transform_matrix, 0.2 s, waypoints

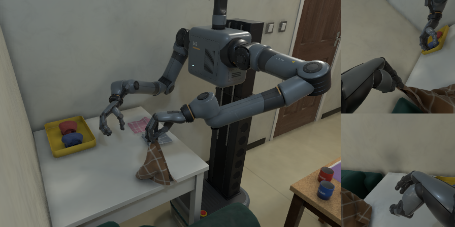R 593 8 925, -7 72 -69, 100 9 0, 42, tips 17 18 123, 26 76 125, 6 76 125, -15 76 121. L 532 259 1001, 49 -6 -87, -73 52 -45, 0, tips 10 -54 119, 23 -38 120, 6 -60 129, -13 -48 120. Base. Camera 860 925 1477, -46 -76 -46, -86 51 0
right matrix: -0.064 0.996 -0.066 0.593 0.686 0.092 0.722 0.008 0.725 0.001 -0.689 0.925; gripper: 0.042; thumb: 0.017 0.018 0.123; index: 0.026 0.076 0.125; middle: 0.006 0.076 0.125; ring: -0.015 0.076 0.121
left matrix: -0.477 -0.728 0.492 0.532 -0.852 0.520 -0.056 0.259 -0.215 -0.446 -0.869 1.001; gripper: 0.000; thumb: 0.010 -0.054 0.119; index: 0.023 -0.038 0.120; middle: 0.006 -0.060 0.129; ring: -0.013 -0.048 0.120
base: 0.000 0.000 0.000

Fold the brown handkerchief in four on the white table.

right matrix: -0.063 0.996 -0.067 0.584 0.630 0.092 0.771 0.019 0.774 0.007 -0.633 0.926; thumb: 0.016 0.017 0.123; middle: 0.006 0.075 0.125
left matrix: -0.378 -0.803 0.461 0.545 -0.904 0.427 0.001 0.256 -0.198 -0.416 -0.887 1.025; thumb: 0.022 -0.079 0.104; index: 0.022 -0.028 0.114; middle: 0.006 -0.037 0.117
